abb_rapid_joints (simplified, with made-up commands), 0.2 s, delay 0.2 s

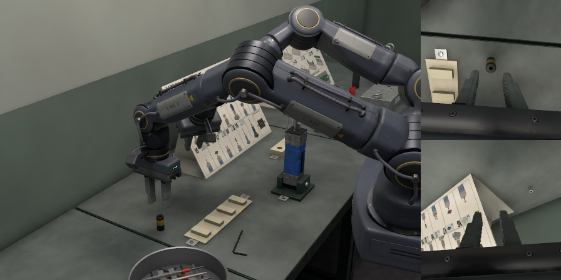R joints -11 69 26 66 -79 72 -74, 637 -49 128, 36 -36 -86, 70 71 -1, 25. L joints 4 61 9 62 -33 61 -83, 620 194 84, 0 0 -100, 98 -19 0, 34. Torso joints 542. Base. Camera 77 1126 721, 36 -84 -41, -92 -39 -2
T_ROB_R: MoveAbsJ [-10.9,68.8,25.6,65.7,-79.3,71.8,-74.4], v10, fine, tool0;
T_ROB_R: g_MoveTo 25.1;
T_ROB_L: MoveAbsJ [3.9,61.2,9.3,62.2,-32.7,61.4,-83.1], v10, fine, tool0;
T_ROB_L: g_MoveTo 34.4;
Set_torso [541.5];
Set_base [0.0,0.0,0.0];

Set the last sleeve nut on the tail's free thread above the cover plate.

T_ROB_R: MoveAbsJ [-8.3,72.3,27.2,62.8,-85.1,61.7,-89.3], v150, fine, tool0;
T_ROB_L: g_MoveTo 34.9;
